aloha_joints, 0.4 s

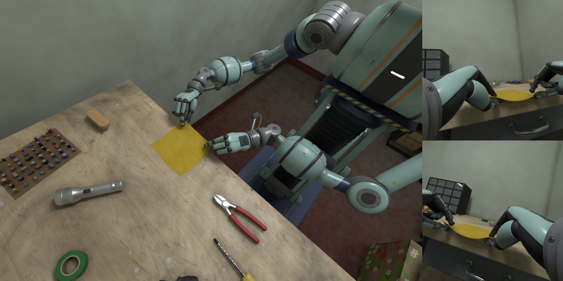R joints -21 34 28 106 110 -37 -50, 470 -418 16, 61 46 -64, 73 -1 69, 0, tips 15 39 125, 16 56 126, 6 43 74, -10 40 66. L joints 44 -7 -92 84 -45 -64 120, 471 -290 17, 55 -64 -54, -74 -5 -68, 0, tips 15 -36 124, 17 -55 126, 6 -44 74, -10 -40 66. Torso joints 409. Camera 761 -71 583, -45 -33 -83, -69 71 9
[0.761, -0.126, -1.603, 1.466, -0.792, -1.110, 2.087, 0.00, 0.015, -0.036, 0.124, 0.017, -0.055, 0.126, 0.006, -0.044, 0.074, -0.010, -0.040, 0.066, -0.371, 0.586, 0.486, 1.850, 1.912, -0.640, -0.870, 0.00, 0.015, 0.039, 0.125, 0.016, 0.056, 0.126, 0.006, 0.043, 0.074, -0.010, 0.040, 0.066, 0.409]

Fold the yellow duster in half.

[0.768, -0.121, -1.526, 1.527, -0.599, -1.110, 1.998, 0.00, 0.015, -0.042, 0.124, 0.018, -0.047, 0.125, 0.006, -0.044, 0.074, -0.010, -0.040, 0.066, -0.438, 0.777, 0.437, 1.902, 1.776, -0.552, -0.541, 0.00, 0.015, 0.047, 0.124, 0.017, 0.048, 0.124, 0.007, 0.043, 0.074, -0.011, 0.040, 0.066, 0.409]
